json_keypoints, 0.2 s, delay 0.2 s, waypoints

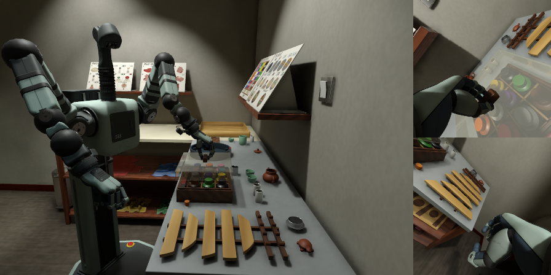R 448 -384 941, 0 0 -100, 98 22 0, 16, tips 14 20 90, 14 60 92, 5 36 62, -8 34 55. L 488 88 950, 3 -4 -100, -92 -39 -1, 13, tips 14 -29 105, 19 -54 104, 3 -54 103, -8 -34 55. Base. Camera 919 -786 1282, -42 87 -25, 90 44 1
{"right": {"points": [448.5, -384.6, 1061.1, 430.8, -388.0, 941.2, 465.7, -380.3, 941.1], "thumb": [13.8, 19.7, 90.2], "index": [13.9, 59.6, 91.7], "middle": [5.3, 36.4, 62.3], "ring": [-8.2, 33.8, 55.1]}, "left": {"points": [484.5, 93.3, 1069.5, 473.1, 82.2, 949.4, 503.2, 94.8, 949.8], "thumb": [13.6, -28.9, 105.4], "index": [19.3, -54.2, 104.4], "middle": [2.8, -54.1, 103.3], "ring": [-8.3, -34.1, 55.4]}, "base": [0.0, 0.0, 0.000]}

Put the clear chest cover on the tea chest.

{"right": {"points": [448.0, -382.0, 1062.1, 430.4, -386.0, 942.1, 465.3, -377.8, 942.1], "thumb": [13.7, 18.9, 91.0], "index": [13.8, 61.1, 91.0], "middle": [5.3, 36.5, 61.5], "ring": [-8.2, 33.8, 55.2]}, "left": {"points": [484.9, 94.7, 1070.4, 479.4, 86.1, 950.4, 497.8, 93.8, 950.7], "thumb": [14.7, -49.6, 97.8], "index": [18.3, -44.6, 101.3], "middle": [3.4, -45.4, 99.5], "ring": [-8.3, -33.9, 55.7]}, "base": [0.0, 0.1, 0.000]}
